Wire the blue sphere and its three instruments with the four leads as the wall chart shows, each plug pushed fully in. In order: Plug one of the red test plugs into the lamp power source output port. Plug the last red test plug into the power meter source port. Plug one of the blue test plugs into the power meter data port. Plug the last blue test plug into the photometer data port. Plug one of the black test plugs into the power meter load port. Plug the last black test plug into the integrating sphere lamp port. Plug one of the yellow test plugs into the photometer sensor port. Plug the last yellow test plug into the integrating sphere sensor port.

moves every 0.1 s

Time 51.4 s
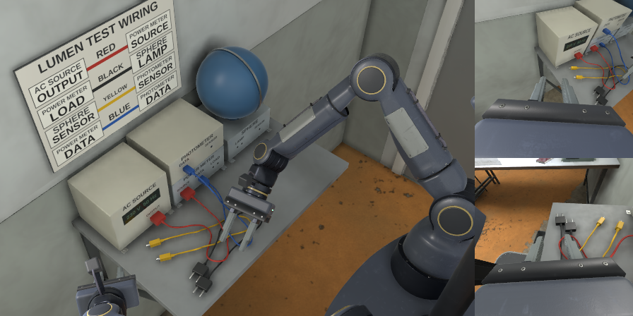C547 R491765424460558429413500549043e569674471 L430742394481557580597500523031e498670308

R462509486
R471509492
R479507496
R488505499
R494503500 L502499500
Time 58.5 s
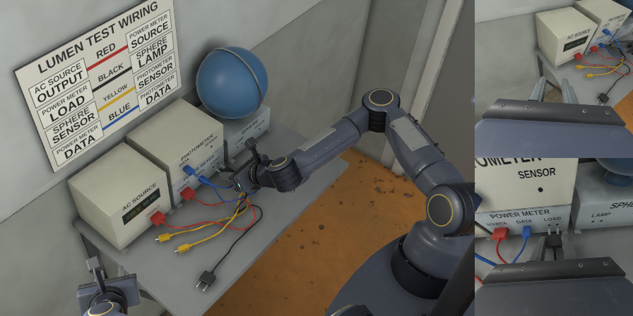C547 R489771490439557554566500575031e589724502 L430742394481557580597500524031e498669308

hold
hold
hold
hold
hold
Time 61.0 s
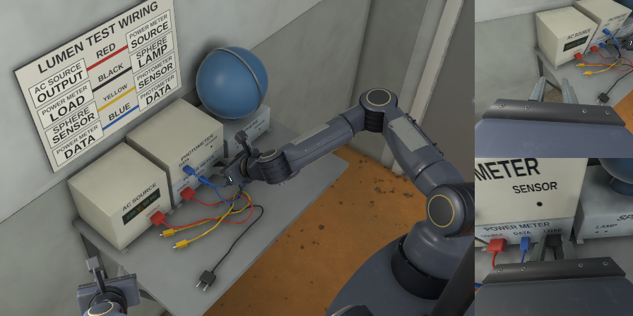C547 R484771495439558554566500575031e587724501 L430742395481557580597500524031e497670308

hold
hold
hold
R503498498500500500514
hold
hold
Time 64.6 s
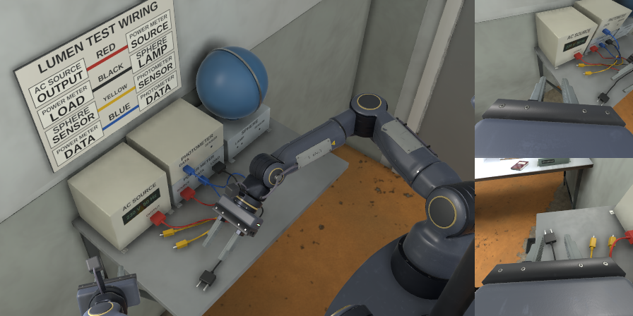C547 R482765419447558438424500565042e580725498 L430742394481557580597500524031e498669308

R498513483500482501500
R498511488500487501500
R499509493500492500500
R499505496
R500502499
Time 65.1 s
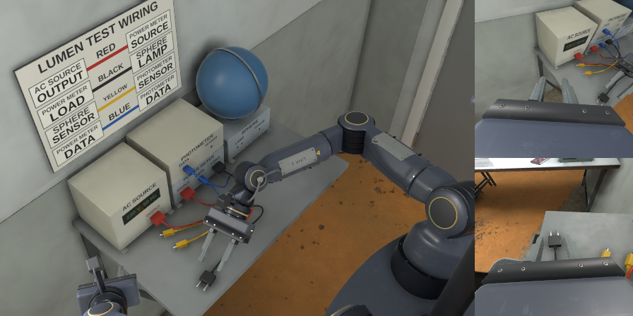C547 R481769414458557429414500551042e574736493 L430742394481557580597500524031e498669308

hold
hold
hold
R500502499
R500505497
R499510495
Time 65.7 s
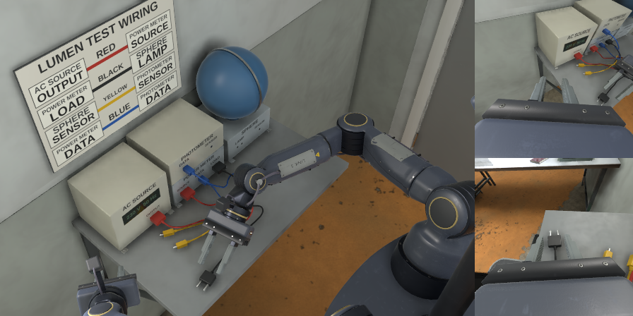C547 R480771413458557430414500551042e573737493 L430742394481557580597500524031e498669308

R498512494
R498513493
R498511494
R499508496
R500503498
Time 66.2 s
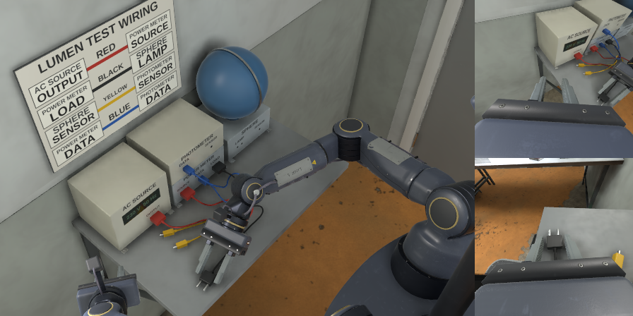C547 R479777411458557430414500551042e571740491 L430742394481557580597500524031e498669308

R501501499
hold
R501499500500501501460
R501499500500501501460
R502499500500500500460
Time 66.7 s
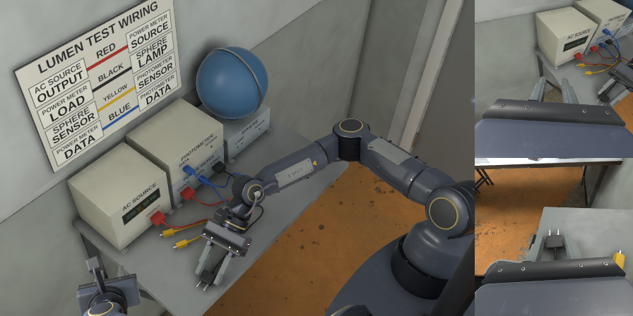C547 R479777410457557430415500552036e571740491 L430742394481557580597500523031e498669308

hold
R501499500500500500468
hold
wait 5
R506497502500501500500
R511494505500504500500
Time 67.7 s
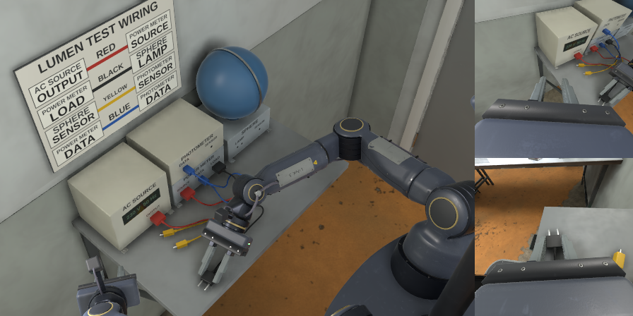C547 R480777411457557430415500553031e572740491 L430742394481557580597500523031e498669308

R519491511500509500500
R525488516500513500500
R528487521500516500500e533464521
R529488524500518500500e531453516
R529489527500520500500e532449512
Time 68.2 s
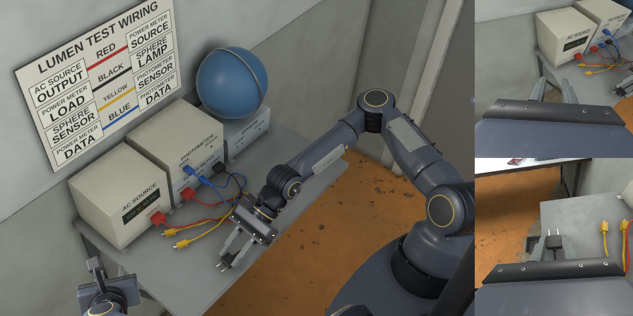C547 R492771421440558444432500573031e586724500 L430741395481557580597500523031e498669308

R529489528500520500500e536465511
R529491531499520500500e543496512
R526490533499520500500e544517511
R525491538500521500500e544523508
R523491539500520500500e543520506
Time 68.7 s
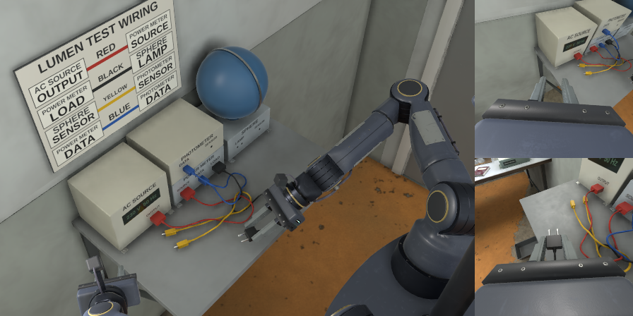C547 R506766438424558469462500593031e607720506 L431742395481557580597500523031e498669308

R522493541500520500500e541517502
R520495541500520500500e537515500
R518496542500521500500e533513499
R517497543500521500500
R515498544501521500500
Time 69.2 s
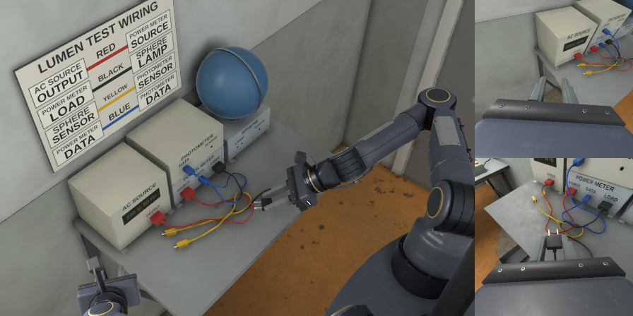C547 R515764459418558497497500600031e626727506 L431742395481557580597500523031e497669308

R512498544501520500500
R509500544500520500500
R507501544500520500500e510511498
R504502543500520500500e501513498
R501503542501521500500
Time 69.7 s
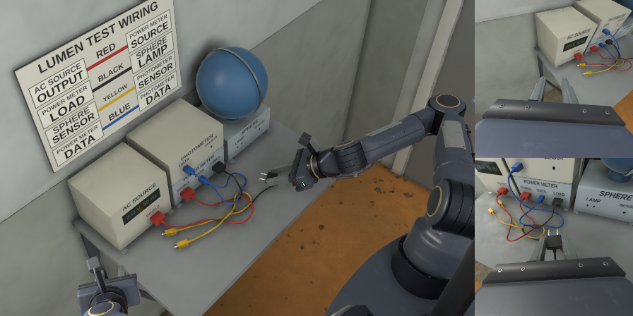C547 R519765482423558526532500595031e633732505 L431742395481557580597500523031e498670308

R497505541501521500500
R493506540501520500500
R489508537500519500500
R487508534500518500500e473514500
R485508528500514500500
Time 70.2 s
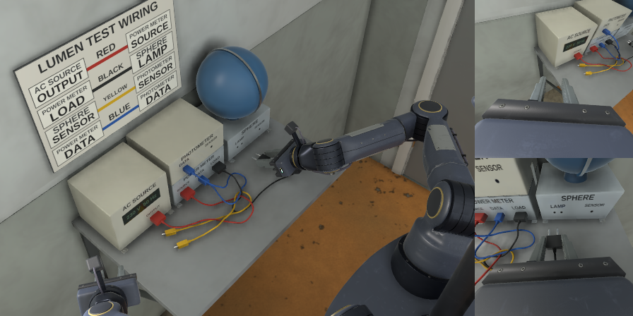C547 R514769501436558550562500579031e623737505 L430742395481557580597500524031e498669308

R485506523501509500500
R486505518
R488502513500501501500
R490500509
R493499506
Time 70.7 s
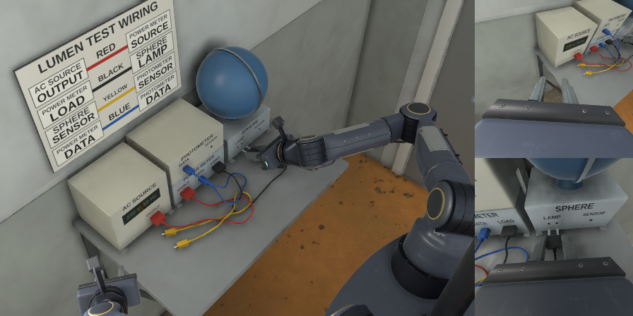C547 R507771509439558554566500575031e616739505 L431742395481557580597500524031e498669308

R496499504
R499499502
hold
R501499500
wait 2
R499499501500501500500
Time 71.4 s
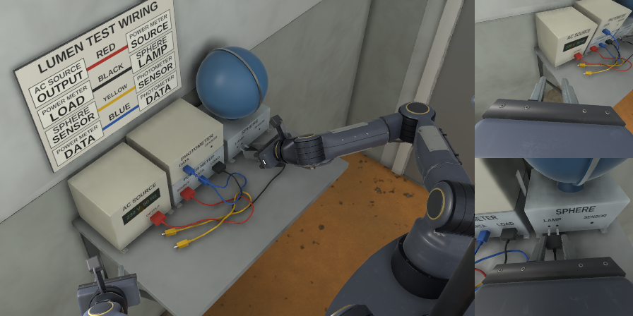C547 R506771510438557554566500575031e616739505 L431742395481557580597500524031e498669308

R498500502500502500500
R496500503
R496499504
R495499505
R495499506501500501500
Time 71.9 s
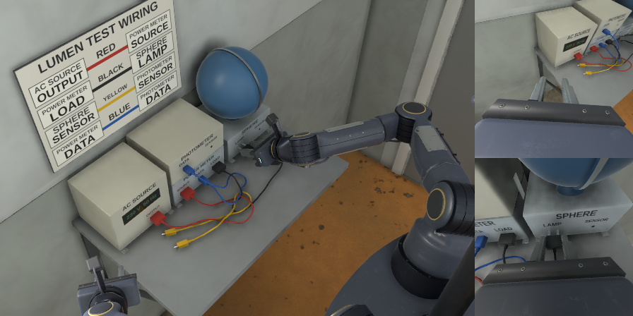C547 R503771512439558555567500574031e613739505 L431742395481557580597500524031e498669308

R494499505
R494499506501500502500
R493499508502500502500
R493499507502500502500
R493499507
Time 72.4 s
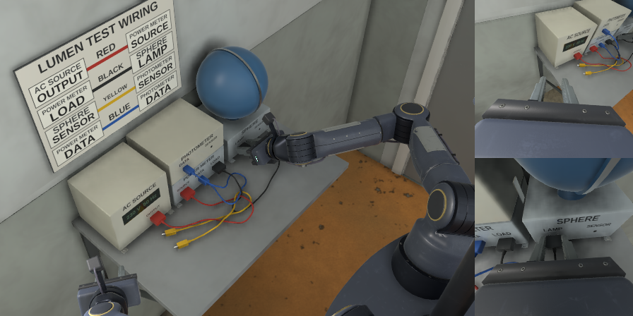C547 R501771514439556556567500574031e612739505 L431742394481557580597500523031e498669308

R492499508
R494499506500500500500
R496498505498500498500
R499499502
R502499499500501501500e501506499
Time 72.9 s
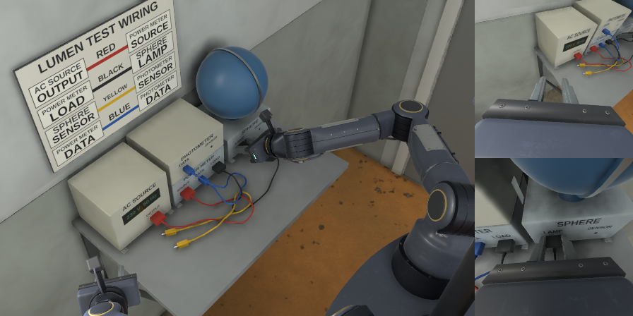C547 R500771515440559554567500574031e610737505 L431742395481557580597500524031e497669308

R503499499501501502500e502507499
hold
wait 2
R502498499500500500514
hold
hold
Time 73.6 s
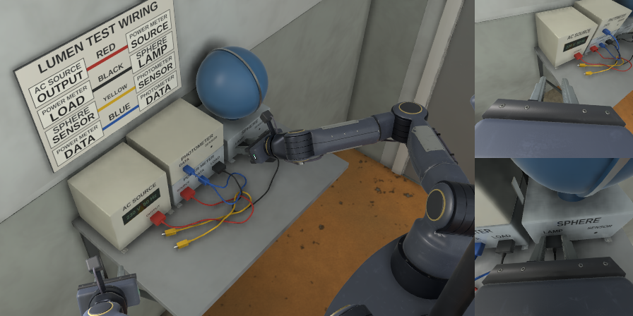C547 R500771515440558555567500574031e611739505 L430742395481557580597500524031e498669308

hold
hold
hold
R501499499
R503497496
R505492491500498500500
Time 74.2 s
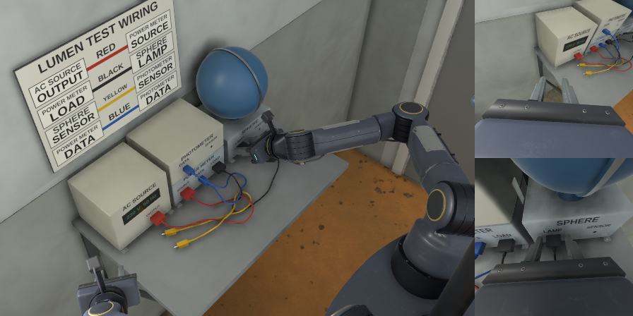C547 R501770514440558555568500574045e611738505 L431742395481557580597500523031e498669308

R508486483500495500500
R509482474500492500500
R507481465500487500500
R502482459500484500500
R496486454500482500500e501494501
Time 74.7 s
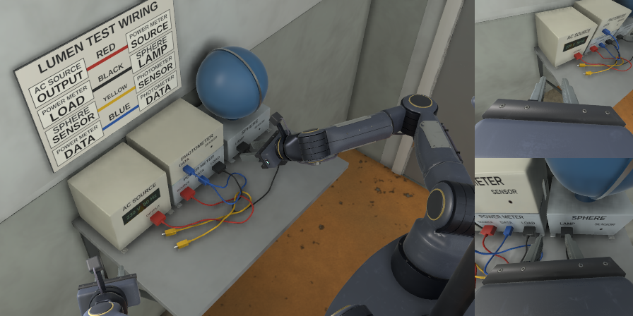C547 R504762500431558544554500584045e616732506 L431742395481557580597500523031e498669308

R492489451500481500479
R487492448500481500500
R484494448500481500500
R480497446500481500500e475500498
R478499448500481501500
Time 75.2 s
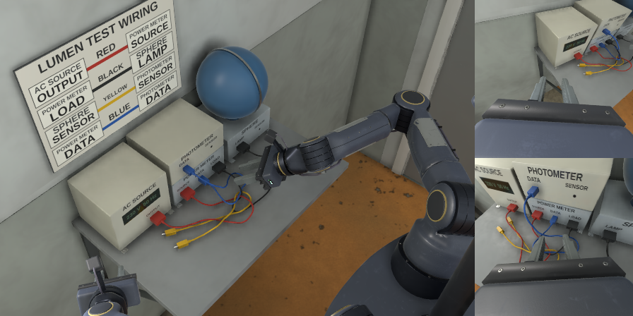C547 R496759473421558519523499597029e608730506 L431742395481557580597500524031e498669308

R475502450499481501500
R473504451500481500500
R471506455500481500500e468500493
R471508459500481500500e470502492
R471510463499481500500e470501490
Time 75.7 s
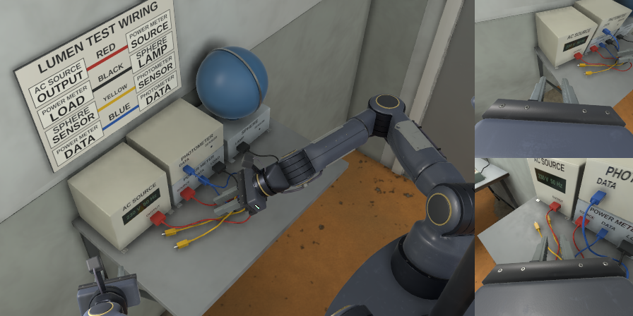C547 R482761449419558492490499599024e592730502 L431742395481557580597500524031e498670308

R471510468500481500500e473495491
R473511475500482500500e474492490
R476511482500483500500e477493490
R481510490500487501500e483497492
R485509495499491501500e487504493
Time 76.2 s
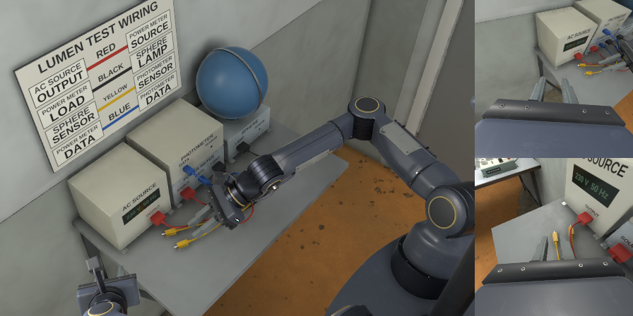C547 R468767437425558468461499592024e579727497 L430742394481557580597500524031e498670308

R491506498e493504496
R495503500500498500500e495503497
hold
hold
hold
hold
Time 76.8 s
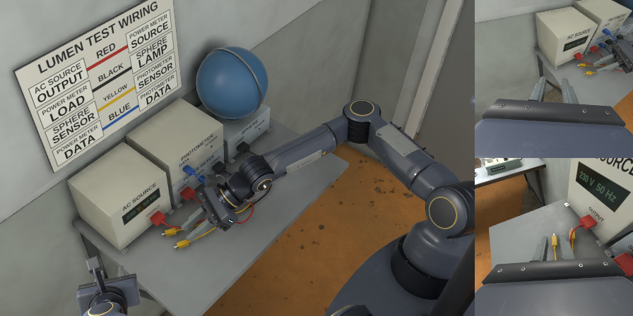C547 R465769437426558465457500590024e577729496 L430742394481557580597500524031e498669308

R499504499
R497509497
R495514495500499500500
R494516495
R495513497
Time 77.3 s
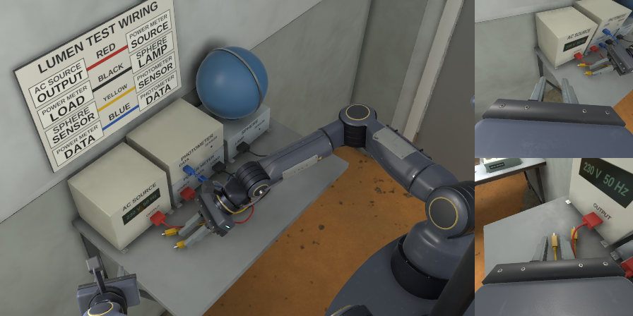C547 R463774436427558464456500590024e574732494 L430742394481557580597500524031e498669308

R497508498
hold
R501500499
hold
R501499500500500500476
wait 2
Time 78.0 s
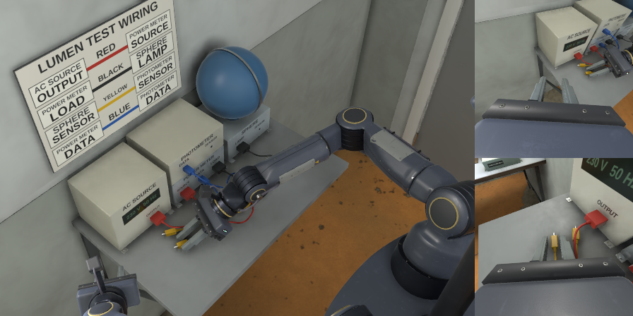C547 R462777435427558464456500590024e573733493 L430742394481557580597500523031e498669308

hold
hold
hold
hold
hold
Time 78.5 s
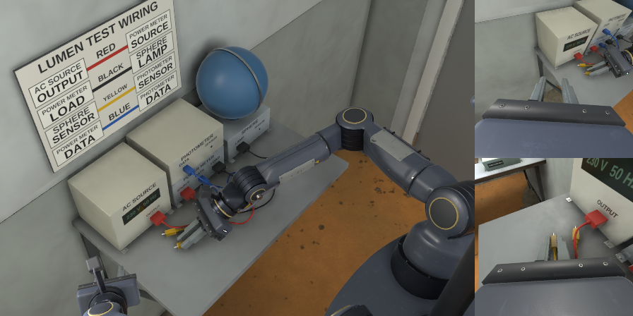C547 R462777435427558464456500590012e573733493 L430742394481557580597500524031e498669308

hold
R506495498
R511489496500502500500
R519479494500506501500e510491507
R527471493500510500500e513494508
R533466496500514500500e516497509
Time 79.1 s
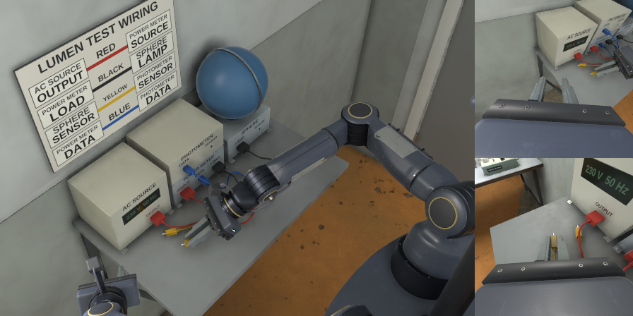C547 R468770433424558470463500593012e577730496 L430742394481557580597500523031e498669308

R536463501500517500500e515495508
R537464507500519500500
R536467513500519500500
R535470520500520500500
R532474524500520500500e512487506
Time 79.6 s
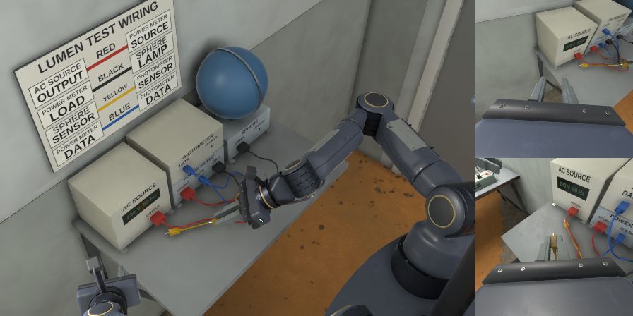C547 R486753437418557495494500600012e584725500 L430742394481557580597500523031e498669308

R529478529500520500500
R525482533500520500500
R521485538500520500500
R516489540500519499500
R511494543500519499500e510494502
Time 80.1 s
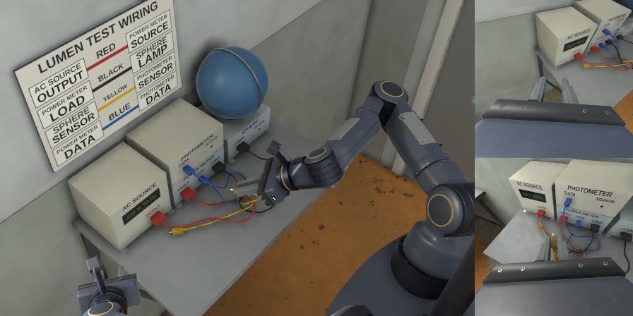C547 R498744455421557523528500596012e592718502 L431742395481557580597500523031e498669308

R505498544500520499500e504499501
R498502545501520500500
R492504543501519500500
R487509541500517500500
R484510536500514500500
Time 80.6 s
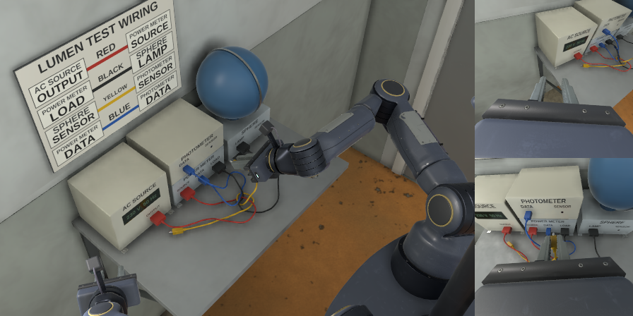C547 R495746477434558548558500581012e591718502 L430742395481557580597500524031e498670308

R484510529500510500500
R484508521500506500500e490508497
R486505516e493509498
R489502511e495505498
R492500508
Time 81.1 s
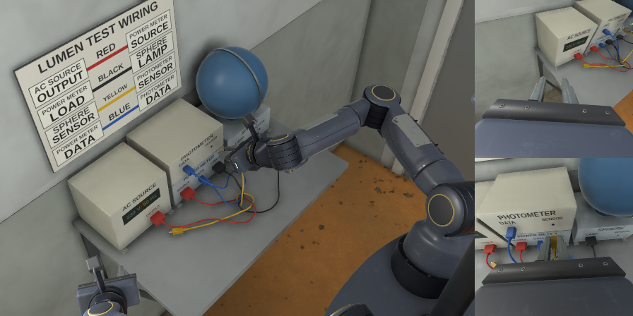C547 R487749488439558554566500575012e587721501 L430742395481557580597500524031e498669308

R495499506
R497498504
R499499502
hold
hold
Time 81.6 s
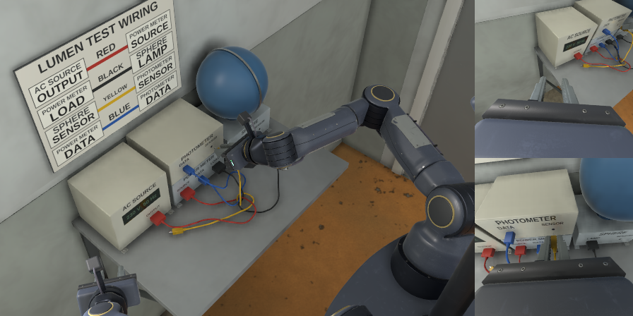C547 R485749490439558554566500575012e587721501 L430742394481557580597500524031e498670308

hold
R500499501
R499499502500501500500
R497499503
R496499504501501501500
R495500505
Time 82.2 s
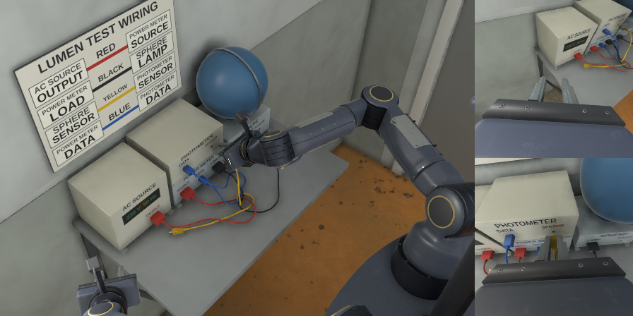C547 R484749491439558555567500574012e585721500 L430742394481557580597500524031e498670308

R495500506
R495499506
R494499507501500501500
R493499508
R493499508
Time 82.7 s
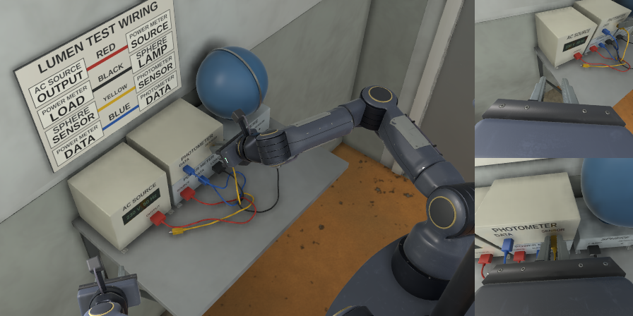C547 R482749493439557555567499574012e584721500 L431742394481557580597500523031e498670308

R495499506500500501500
R496499505499500500500
R499499502500501501500
R502499500
R503499499
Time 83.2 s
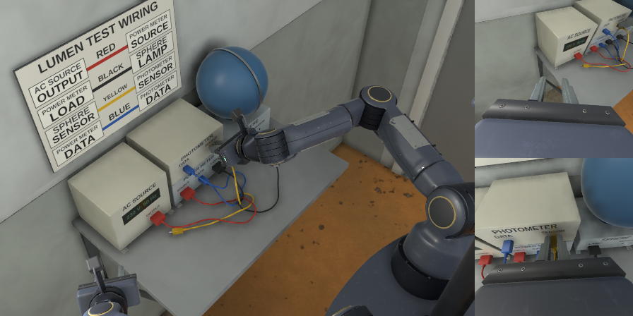C547 R481749493440558555567500574012e584720500 L430742395481557580597500524031e498670308

hold
hold
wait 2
R502499499500500500514
hold
hold
